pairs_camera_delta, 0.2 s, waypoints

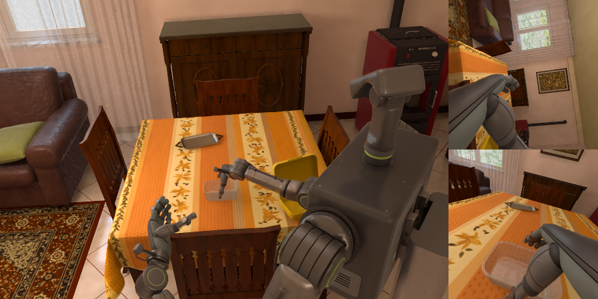R -19 172 1836, -32 74 59, 0 -62 78, 114, tips 18 -13 146, 25 124 148, 5 125 149, -15 126 144, -34 124 122. L -141 173 1183, 61 -72 33, 60 16 -78, 114, tips 16 32 135, 25 -144 135, 5 -144 136, -15 -145 132, -33 -139 110. Camera 1214, -5 -83 -55

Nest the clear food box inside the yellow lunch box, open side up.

R: position x=+0 y=+0 z=+0 grip=-15 thumb thumb_x=+0 thumb_y=+14 thumb_z=+2 index index_x=+0 index_y=-7 index_z=+1 middle middle_x=+0 middle_y=-8 middle_z=+0 ring ring_x=+0 ring_y=-7 ring_z=+1 little little_x=+0 little_y=-6 little_z=+4 | L: position x=+0 y=+0 z=+0 thumb thumb_x=+2 thumb_y=+1 thumb_z=-1 index index_x=+0 index_y=+0 index_z=+0 middle middle_x=+0 middle_y=+0 middle_z=+0 ring ring_x=+0 ring_y=+0 ring_z=+0 little little_x=+0 little_y=-2 little_z=-2
